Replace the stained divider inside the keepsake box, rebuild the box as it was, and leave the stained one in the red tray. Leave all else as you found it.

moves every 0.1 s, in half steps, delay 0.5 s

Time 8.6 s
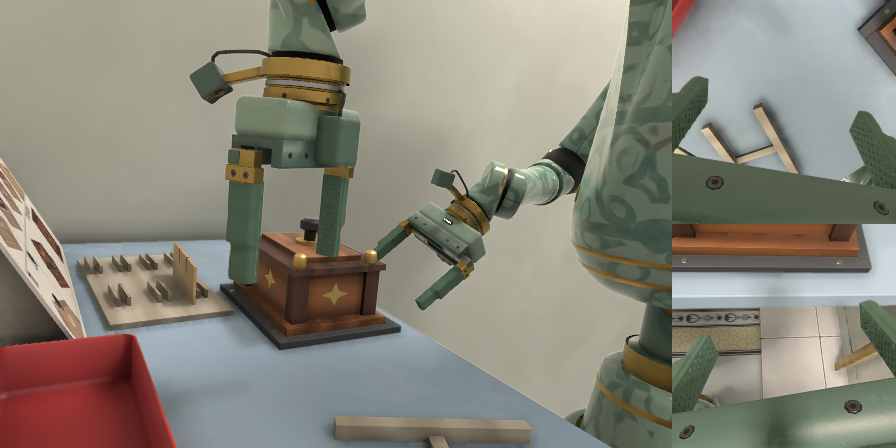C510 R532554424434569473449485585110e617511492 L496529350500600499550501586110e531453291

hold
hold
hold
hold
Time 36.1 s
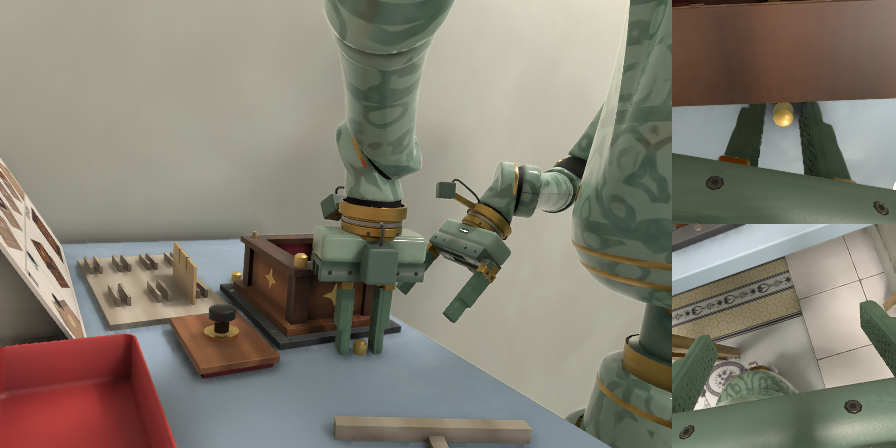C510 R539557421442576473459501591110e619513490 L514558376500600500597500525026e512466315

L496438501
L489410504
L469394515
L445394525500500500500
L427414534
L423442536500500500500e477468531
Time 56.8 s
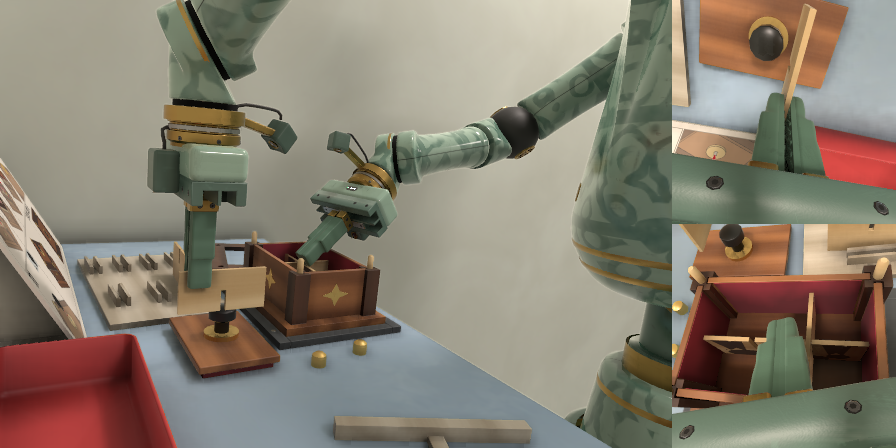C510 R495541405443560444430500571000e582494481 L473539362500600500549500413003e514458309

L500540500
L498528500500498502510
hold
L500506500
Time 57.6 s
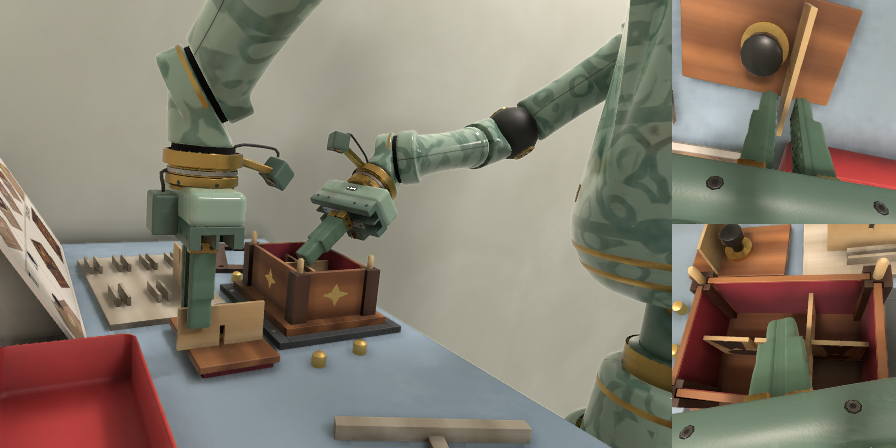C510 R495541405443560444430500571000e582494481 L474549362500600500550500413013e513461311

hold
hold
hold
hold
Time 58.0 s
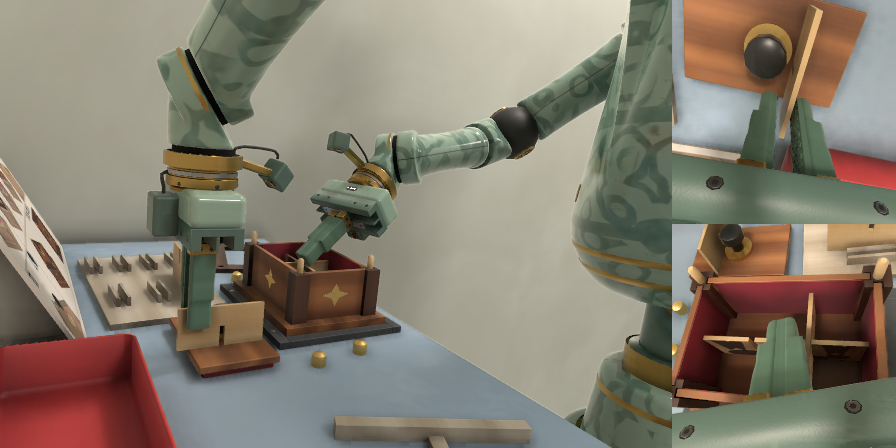C510 R495541405443560444430500571000e582494481 L473549363500600500550500413013e512461312

R502512502
R502500502 L500492500
R504488501502502498500 L500476500
R508482491502520498500 L501448504
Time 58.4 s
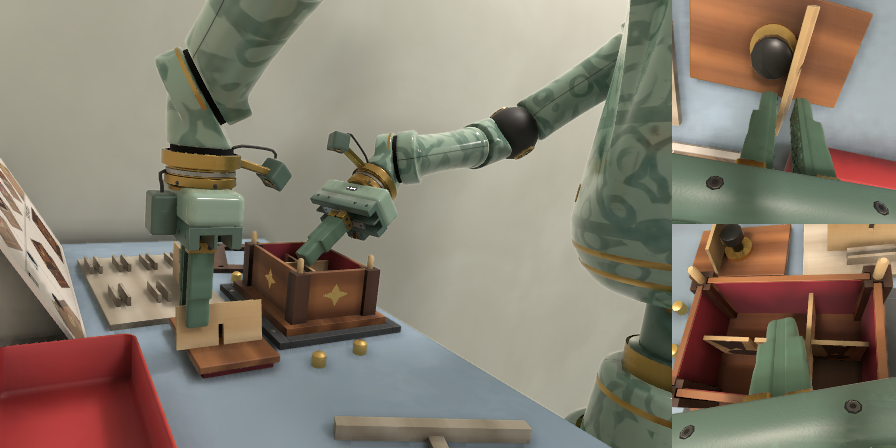C510 R495541405443560444430500571000e582494481 L473549364499600500550500413013e512461313

R511484482502540500500 L508430512500500498504
R512490476500554500500 L519436542
R512494478500556500500 L532456576
R509498485500546500500 L539480604
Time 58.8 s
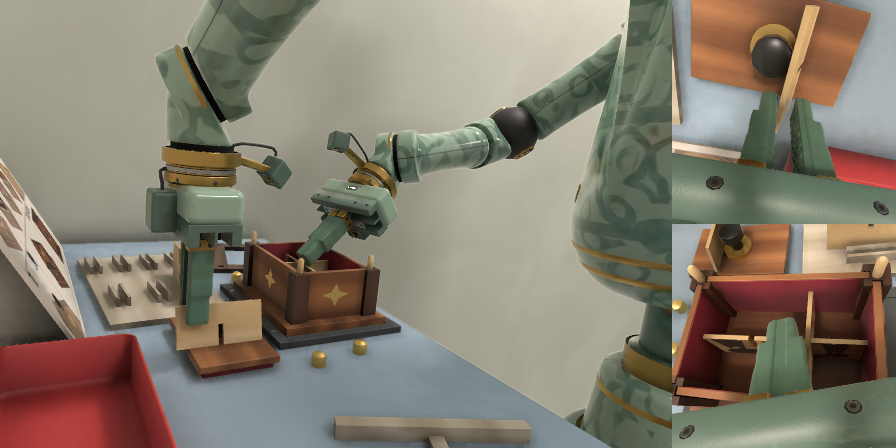C510 R496540405443561445430500572000e582494481 L472546364499600500550500413013e512460312

R507500493500530502500 L542498613500500500500
R505502497502516502500 L543506615e467512578
L544508611e470510582
L540516598e476510579
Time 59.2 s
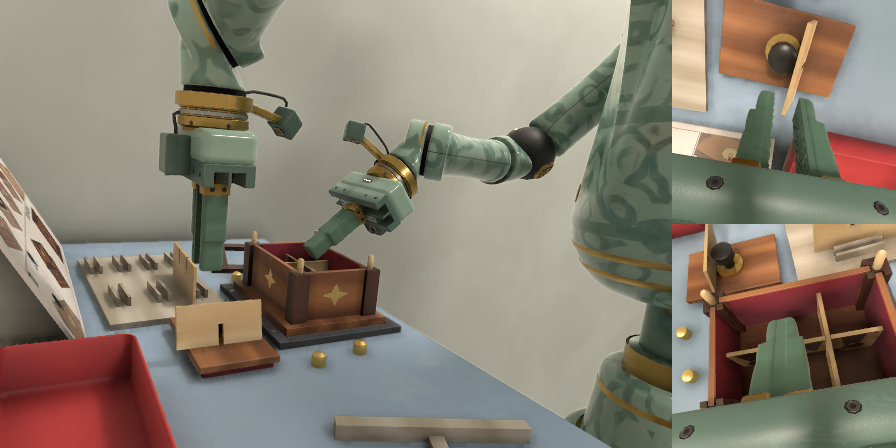C510 R498537401430562466457501590000e590505469 L476534372500600500550500413017e511457313

L531524578
L518528548
L509526520
L504518503
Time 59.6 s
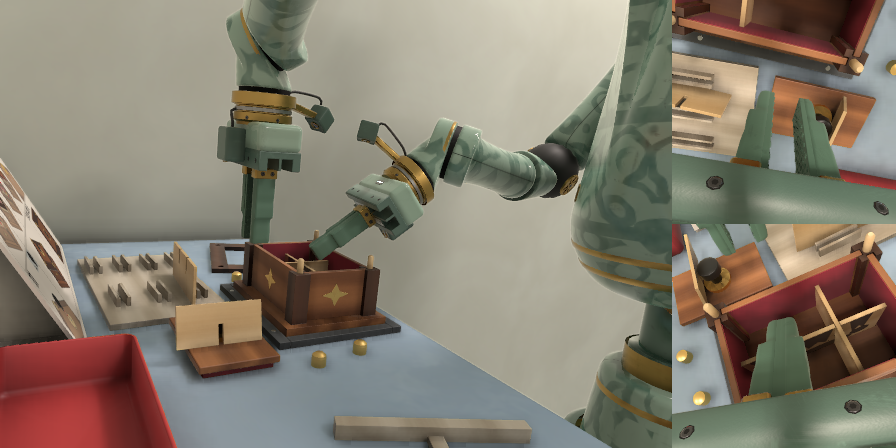C510 R499537400425562477470500595000e593509462 L485534395500600500550500413017e504459329

hold
L500502500
hold
R500502502 L500504500
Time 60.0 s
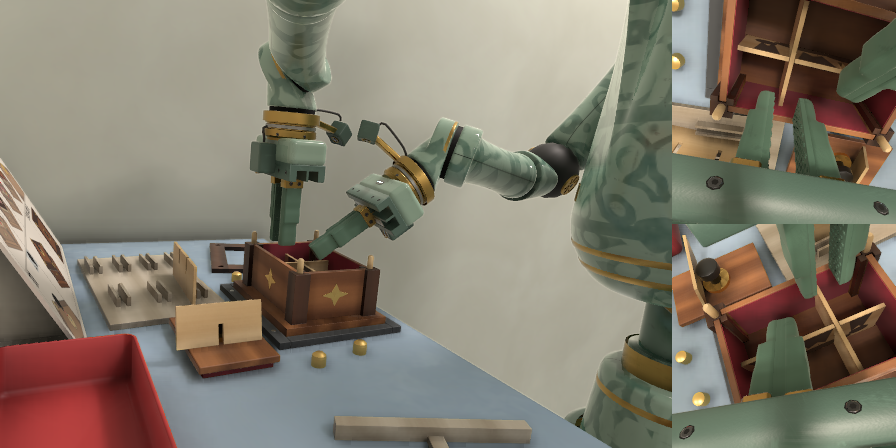C510 R499537400425562477470500595000e593509462 L489538406500600500550500413017e502462338

R495506505 L500512500
R492510511 L500520500
R492516513 L500530500
R494516509498498500500 L500534498
R497518506 L500532498
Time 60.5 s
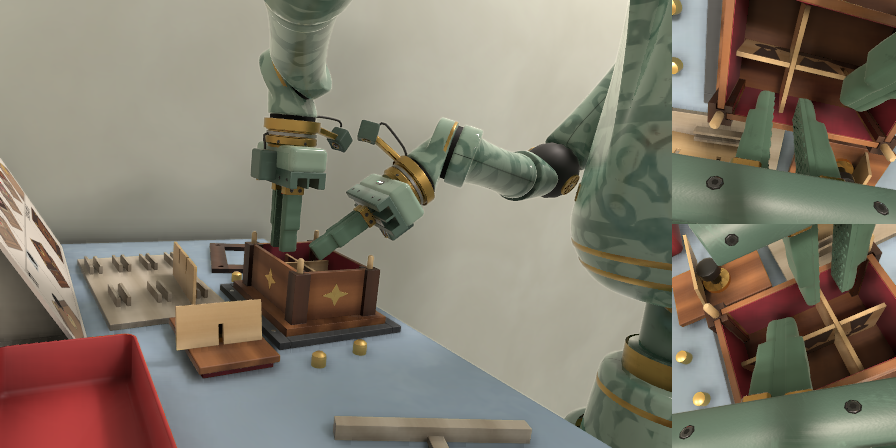C510 R499537400425562477470500595000e593509462 L489539407500600500550500413017e502463339

R498516502500500500500 L500524500500500500483
R500516498 L502514500
R500514498
R502516502
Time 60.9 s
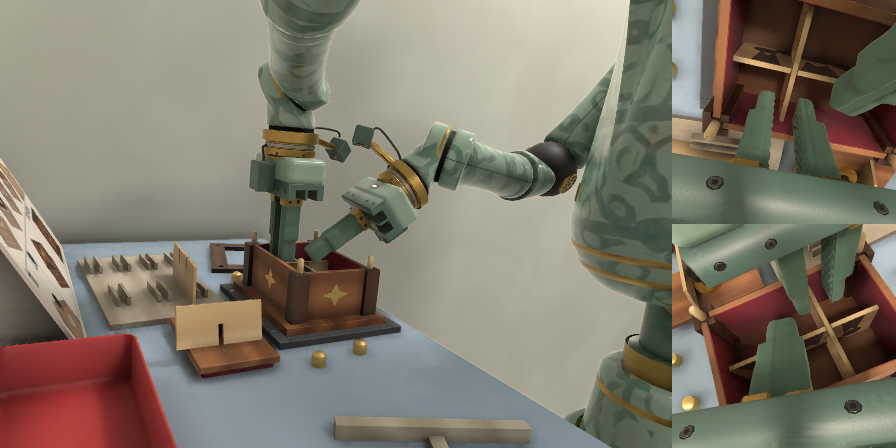C510 R497539402425562476470500595000e593508463 L489545407500600500550500413017e503466340

hold
hold
R504510503
hold
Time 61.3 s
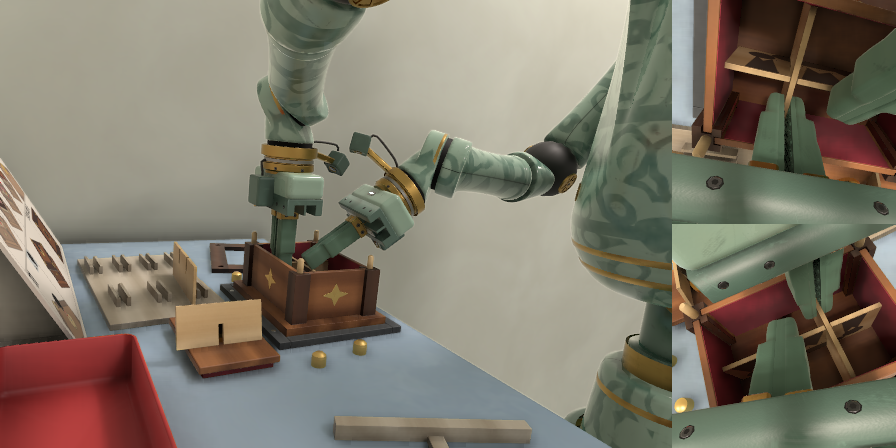C510 R497541402424561476469500595000e593508463 L489547406500600500550500413003e503467340

hold
L500498500
L500488500
L498478500
L498468500
L498462502
L496456501
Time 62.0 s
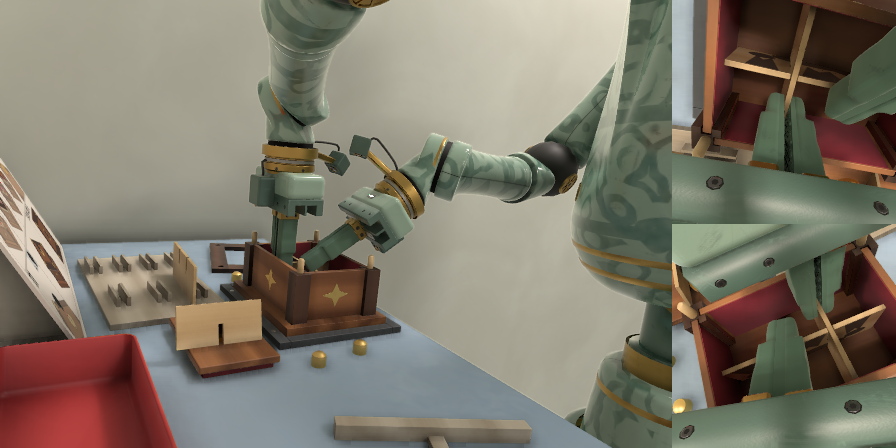C510 R496541402424561475469500595000e593508463 L489547407500600500550500413003e503467340

L496444499
L496436499
L492438499498500500500
L489450496
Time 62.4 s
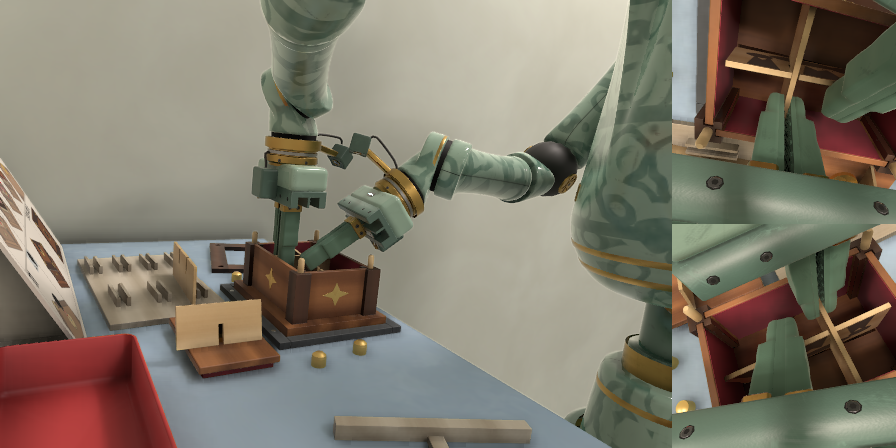C510 R496540401424560475469500595000e593508463 L490544407499600501550501413003e503465339

L489470494
hold
L489484494
hold
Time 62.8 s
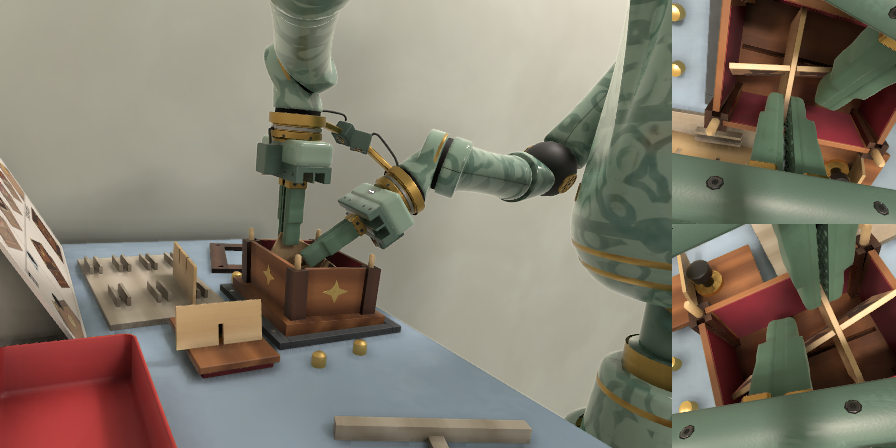C510 R496540401424560475469500595000e593508462 L491536407500600502551501414004e502462338

hold
hold
hold
R505514507 L494492497
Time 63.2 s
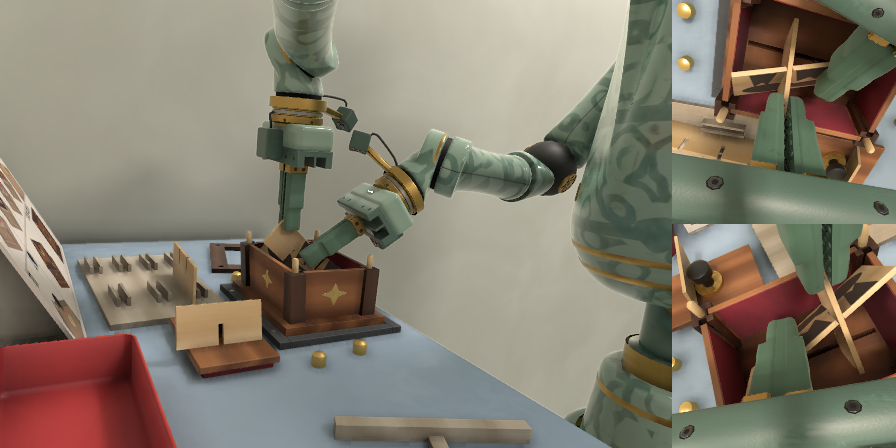C510 R496540401424560475469501595000e593508462 L490533407500600502551502414003e502460337

R503508505 L496494497
R504502503 L498498498
R502494502 L498502498
R502484502 L498502498
R503476505
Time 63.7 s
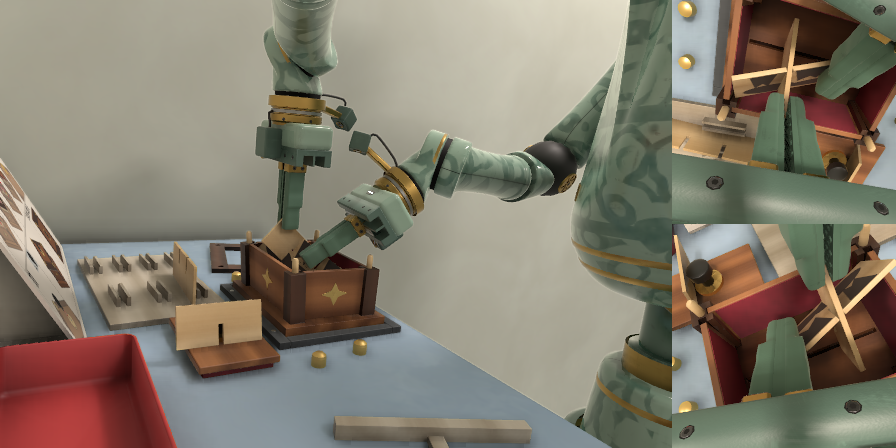C510 R496540401424560475469500595000e593508462 L490532407500600502551502414003e502460337

R508474503
R511474506e500500514
R520476512
R528478517
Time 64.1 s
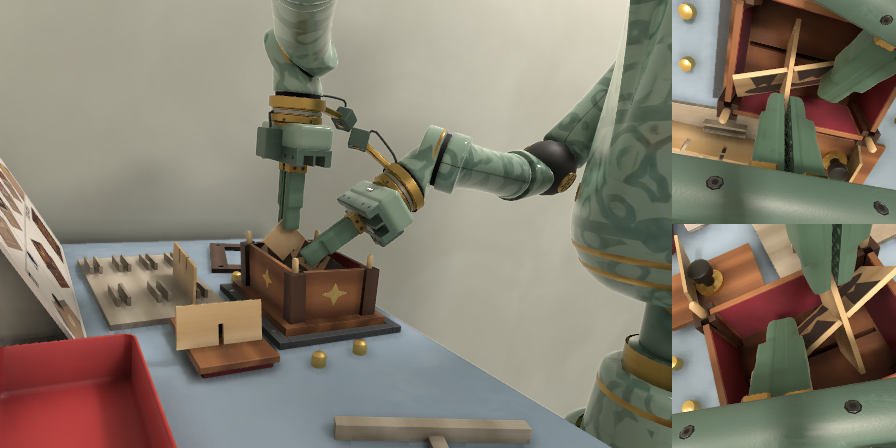C510 R496538401425561476469500595000e592508462 L490533408500600501550500414003e502460338

R530482515
R526486515
R515492507
hold
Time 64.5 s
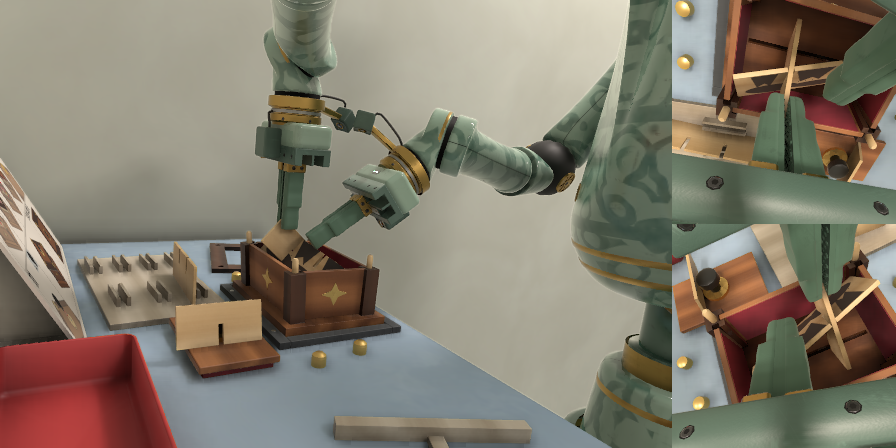C510 R499532403425562476470500595000e593508465 L490533407500600500550500413003e502460338

hold
R500502500
R502500500500500500530
R511494504498500500500 L502496500
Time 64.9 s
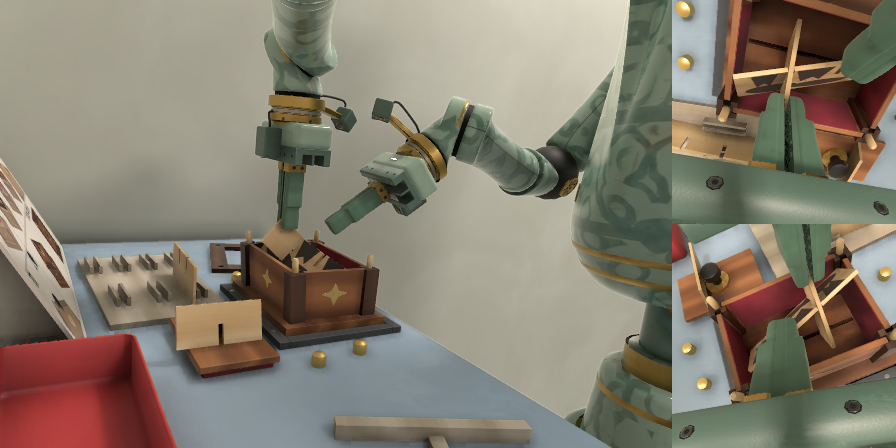C510 R504529405425562476470500595000e596510468 L490533407500600500550500413003e502460338

R525486510494500501500 L504490499
R539474519487500504500 L506486499
R548468526483502505500 L504482499
R542472525479502505500 L502472500
R533482522477502504500 L500462500
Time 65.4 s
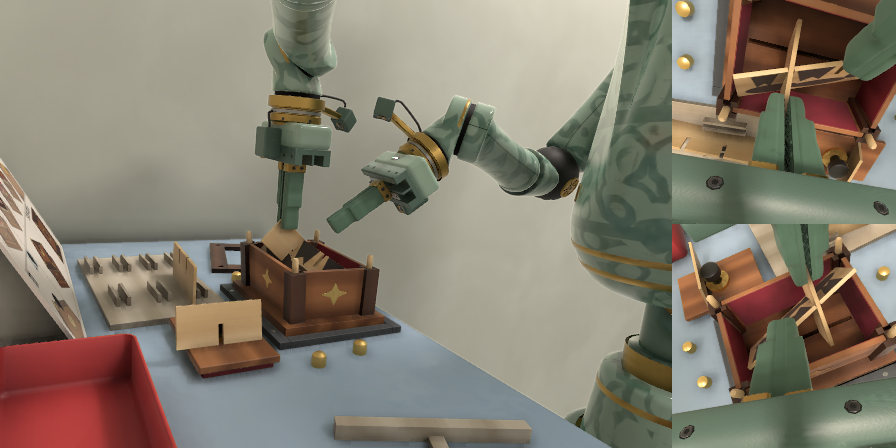C510 R504529405425562476470500595003e596510468 L490533407500600500550500413003e502460338

R523488518477502506500 L500454500500498500500
R519492517479502507500 L500452500500494500500
R515496517479502507500 L500462500500478500500
R511498516479502507500 L500478500500462500500
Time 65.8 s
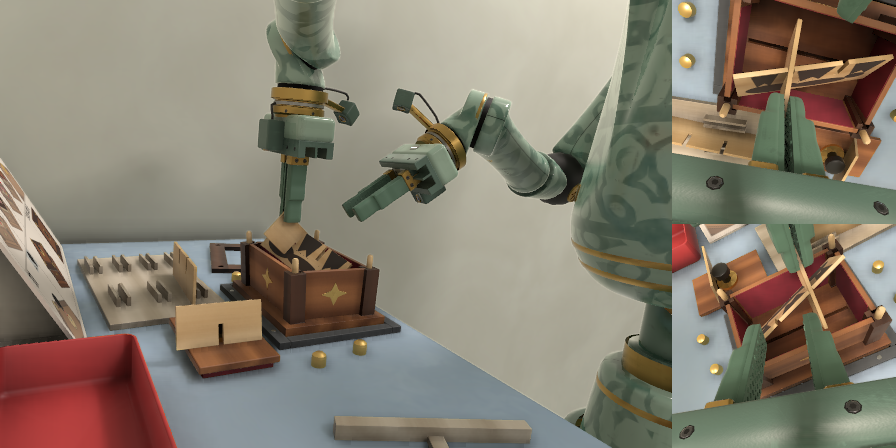C510 R512523410423557471470509595030e605514474 L491529407500600500550500413003e501458337

R510498514479502505500 L498488500500444500500
R508498513479502505500e525500520 L498490500500434498500
R506500513477502506500e525500518 L500490500500428498500
R504502513477502506500e526500516 L500490500500430500500
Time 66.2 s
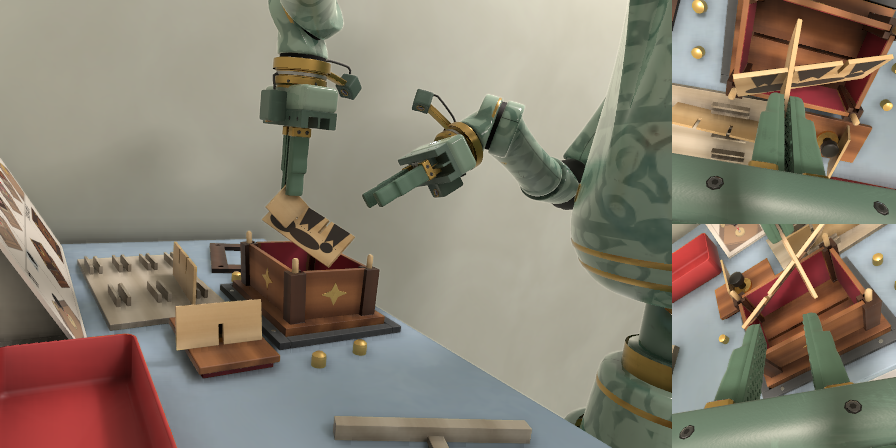C510 R517520414421549463471523593030e613515480 L491519407500600500553501415003e501453337

R502502512479502507500e523502510 L502492500500434500500
R502504512479502507500e523502508 L500494500500442500500
R498504510477502506500e521502506 L500496500500458500500
R494504509475504506500e516502503 L500496500500476500500
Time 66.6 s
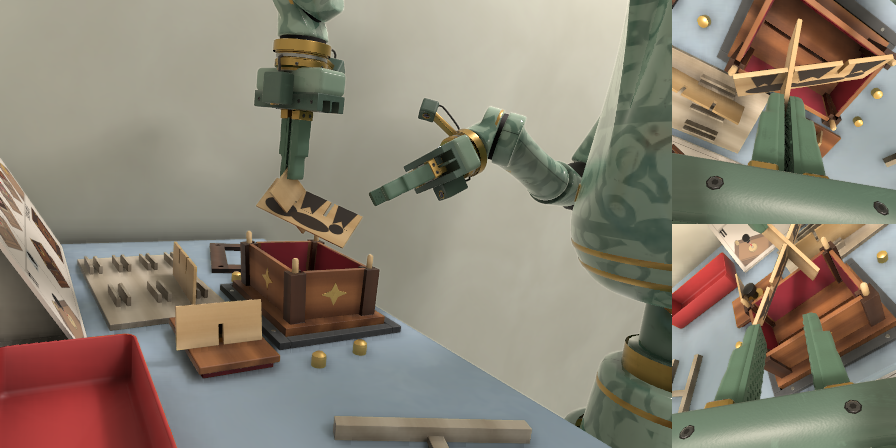C510 R519519417419540457471536589030e619515484 L490516407500600500583500444003e500449337

R489506506477504506500e509502497 L502500500500488500500
R486508502479502507500e501504492
R482506497483500505500
R484506497489500502500 L500502498
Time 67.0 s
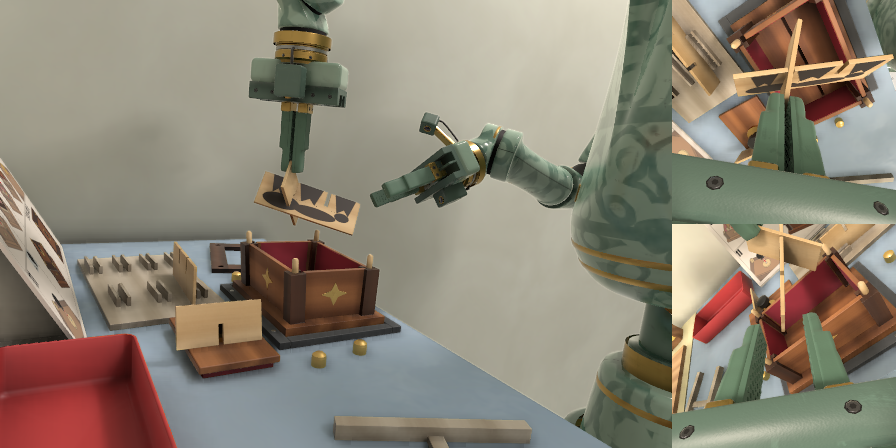C510 R519519419417529453470549582030e624516486 L490514407500600500599500485003e500447337

R490504498
hold
R500502498
hold
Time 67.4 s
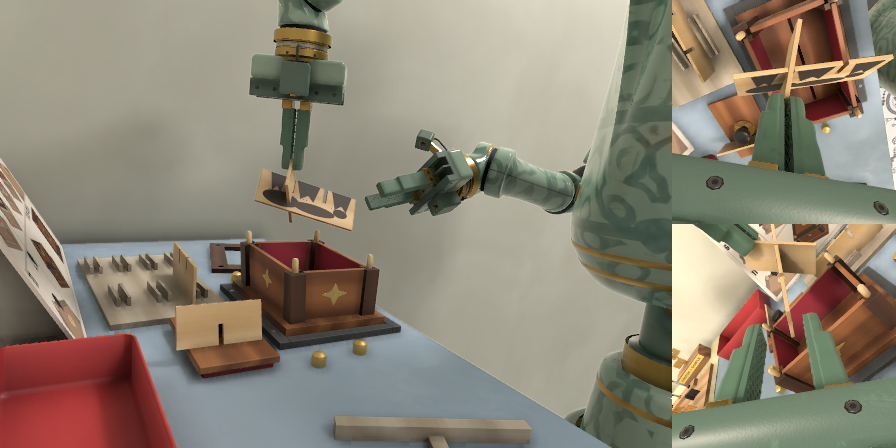C510 R516520420415517451470561574030e625516485 L490514408500600500600500493003e500446337

hold
hold
hold
R502502498
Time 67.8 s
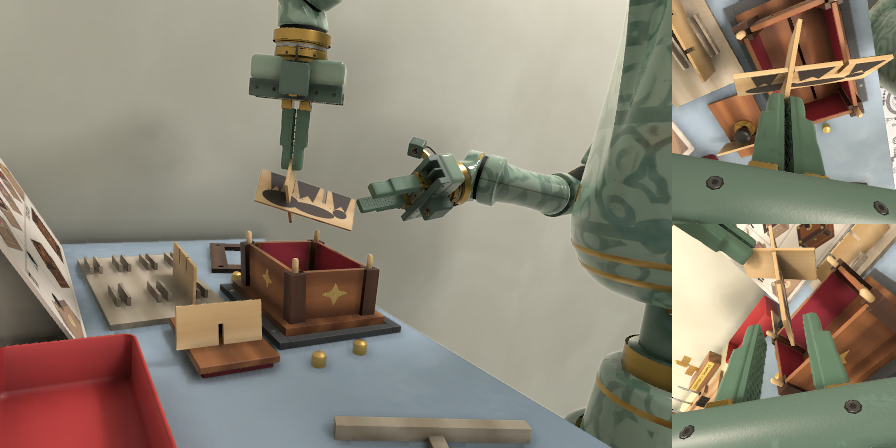C510 R514521420415516450469562572030e623516484 L490514407500600500600500493003e500446337

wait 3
R491504494500500502490
R480506488
R465508480
R456510474
R450510471
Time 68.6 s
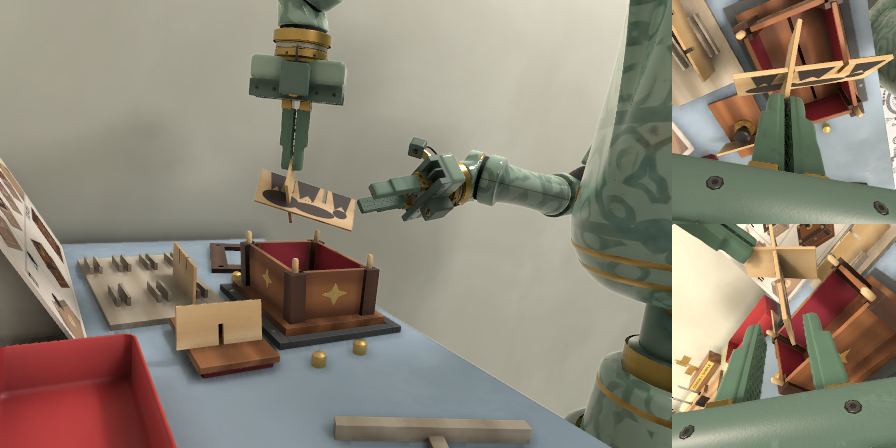C510 R514521420415516450469562572030e624516484 L490514407500600500600500493003e500446337

R452510472
R458508475500502500500
R465508480
R472508485
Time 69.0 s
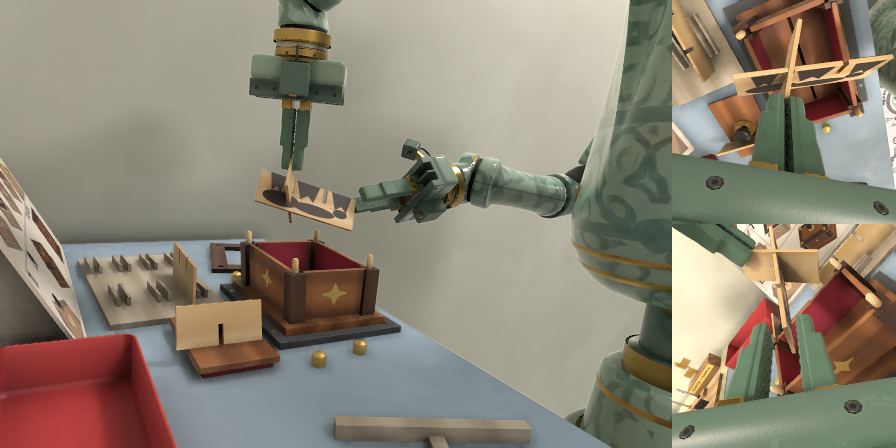C510 R509522417415515450469562572020e617516480 L490514407500600500600500493003e500446337

R480506488
R489504492
hold
hold
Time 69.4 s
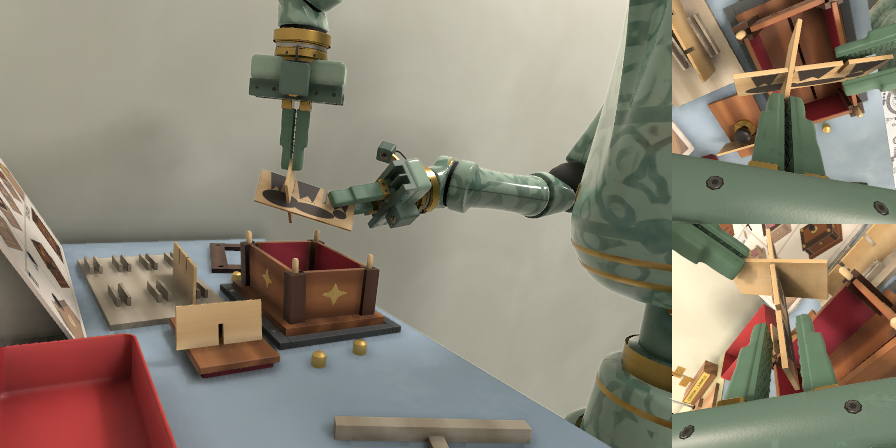C510 R500523411414514450469563572020e609515474 L490514407500600500600500493003e500446337

R502502500500500500480
hold
hold
hold
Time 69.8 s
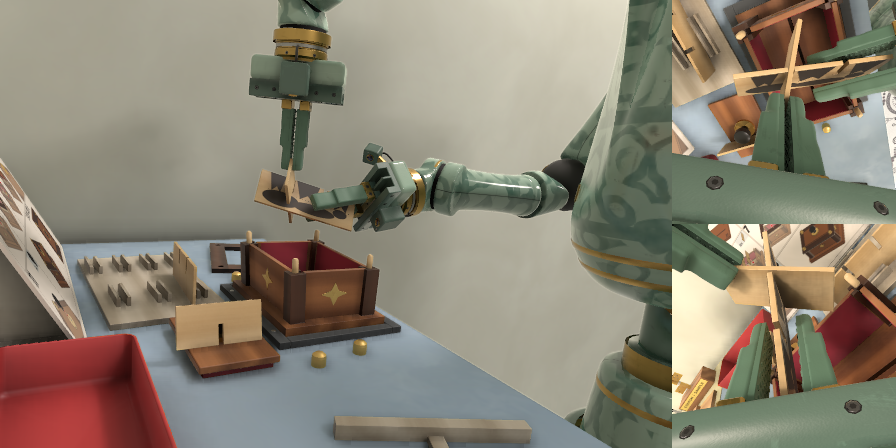C510 R496524409414515451469563572020e606515472 L490514407500600500600500493003e500446337

hold
hold
L500502500500500500519
hold
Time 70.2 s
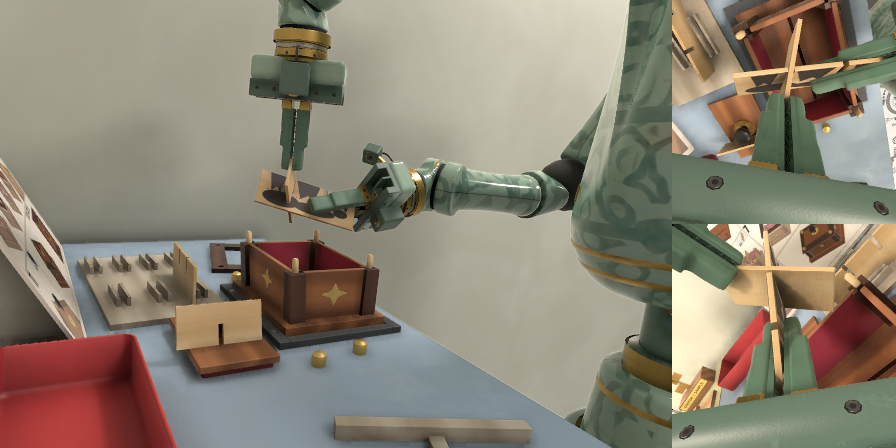C510 R496524409414515451469563572003e606515472 L490514407500600500600500493003e500446337

hold
R500500500
hold
hold
R500502500502500500500 L502502500500498500500
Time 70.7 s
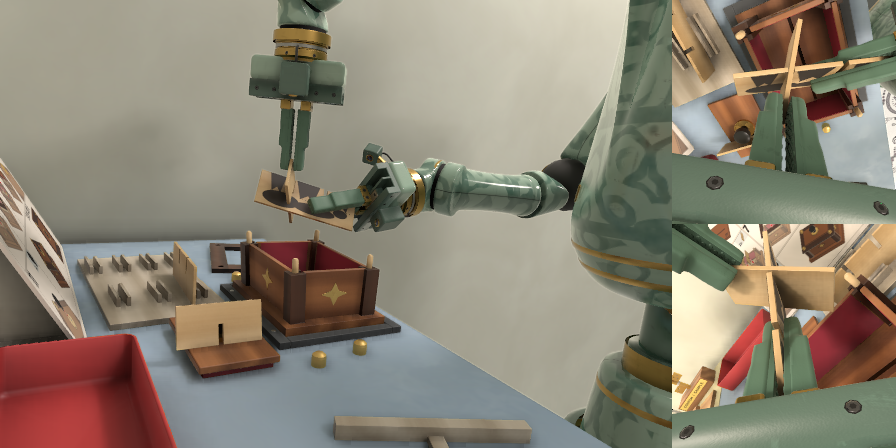C510 R496524409414515451469563572003e606515472 L490514407500600500600500493022e500446337

R502502502504500499500 L504502501500492500500
R501500504511500498500 L504500501500486500500
R501500506519498497500 L504500501500484500500
R501498508523498498500 L504502501500484500500
R502500511527500498500 L504502501500486500500
R503498509527500498500 L504500501500490500500
R501498508525500498500
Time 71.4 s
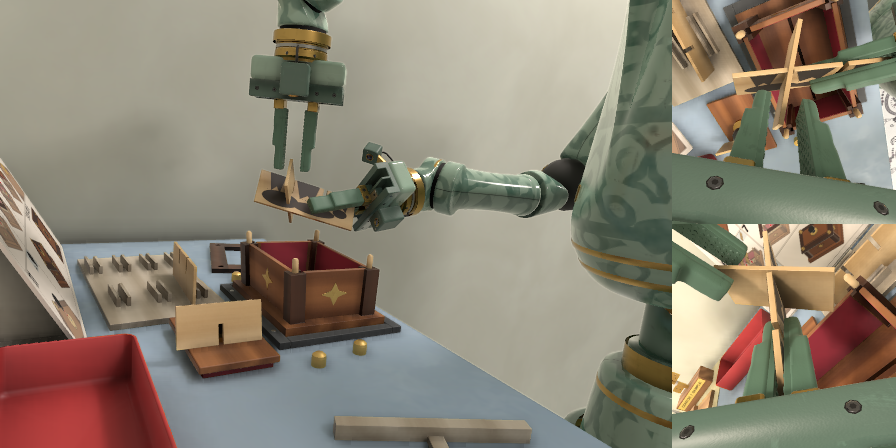C510 R496524409414516451470561573003e606514472 L490514407500600500600500497022e500446337

R501498506523500498500
R501498506523500498500
R501496506523500498500
R501496506520500499500 L500502498
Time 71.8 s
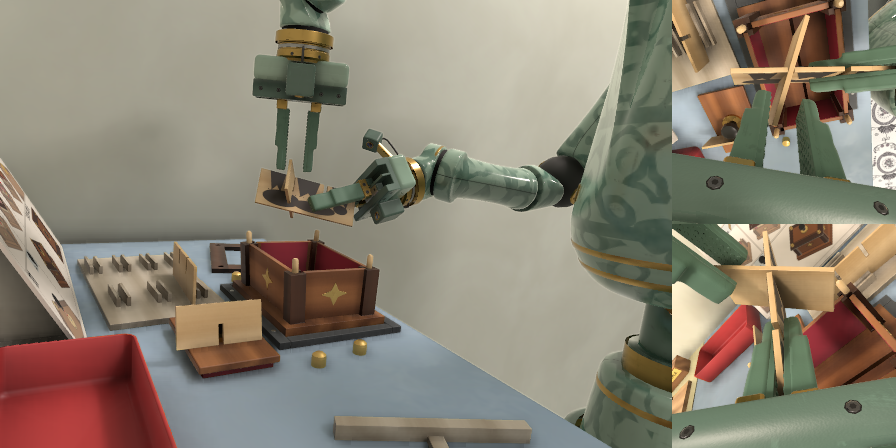C510 R496524411415524453470550581003e605513474 L491514408500600500600500507022e500446337

R501496506520500499500
R501498506518500499500
R501496506519500497500
R501496504519500497500
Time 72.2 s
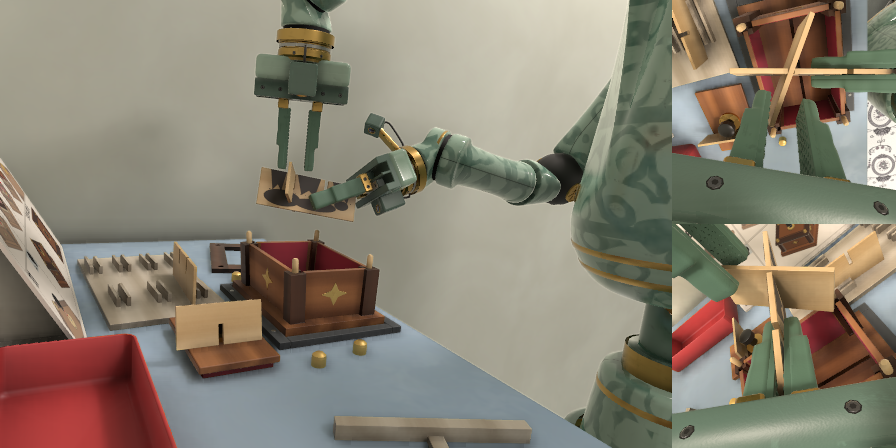C510 R496523412415533458471536589003e603512475 L491514408500600500600500509022e500445337

R501496504519500497500e483488503
R501498504519500497500
R499496504518500499500
R499496504518500501500
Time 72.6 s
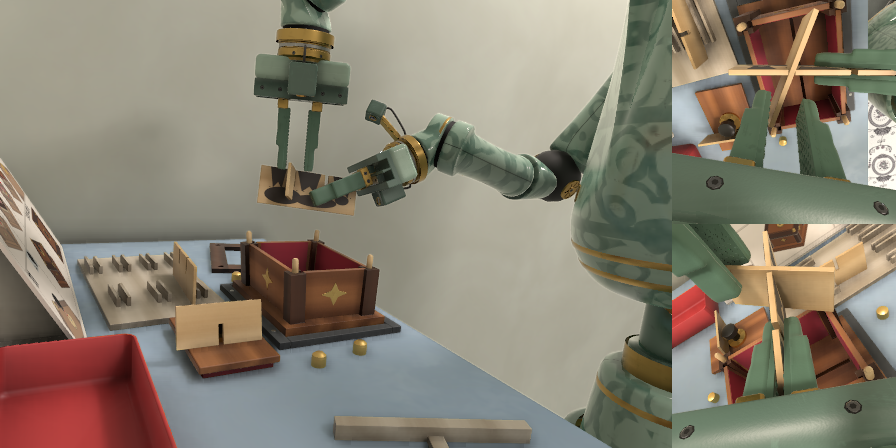C510 R496522414416540464471521593003e600511475 L491514407500600500600500508022e500445337

R502496502514500502500
R502498502510500502500
hold
hold
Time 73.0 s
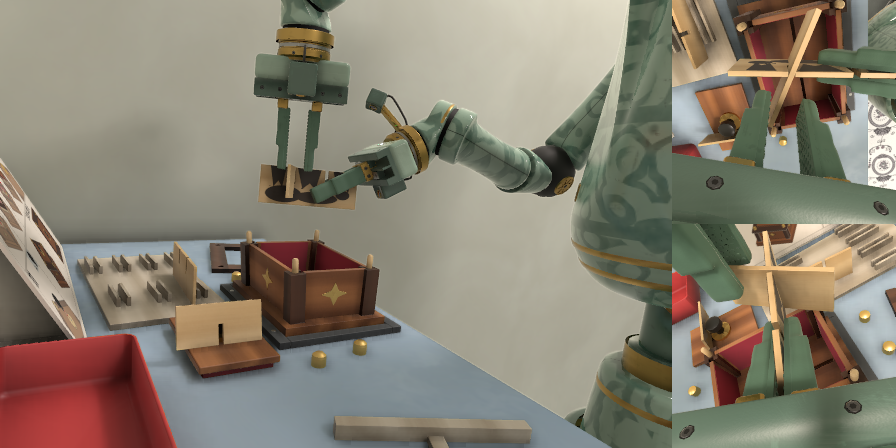C510 R496521415417547470471509595003e598509476 L491514407500600500600500508022e500445337

hold
L500508502
L500512502
L500516502
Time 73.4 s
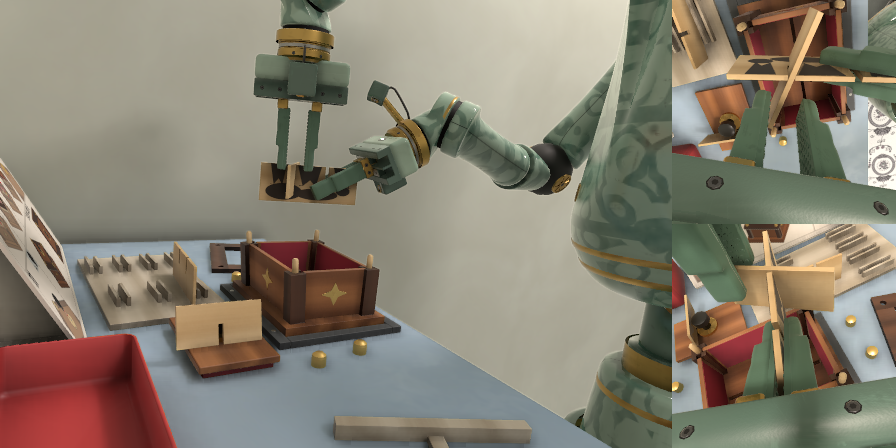C510 R496520415416548475471500596003e597509475 L491514407500600500600500508022e500445337

L500514500
L500510500
hold
hold
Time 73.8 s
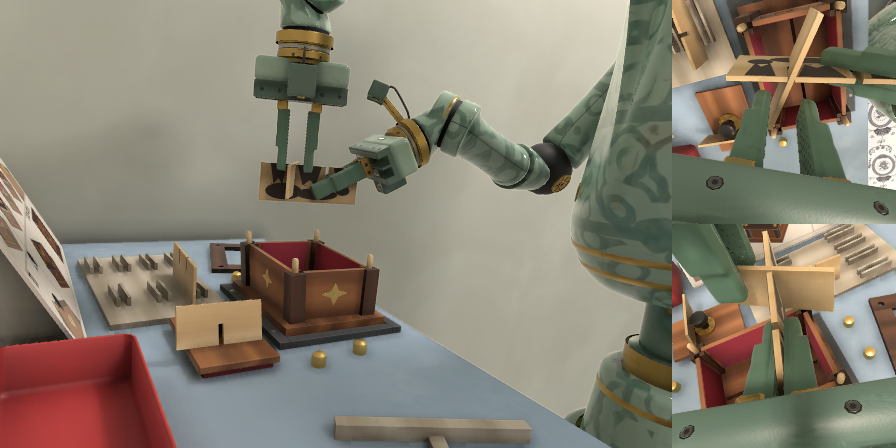C510 R496520415416548475471500596003e597509475 L491515408500600500600500509022e500446337

L502502500502500500478
hold
hold
hold
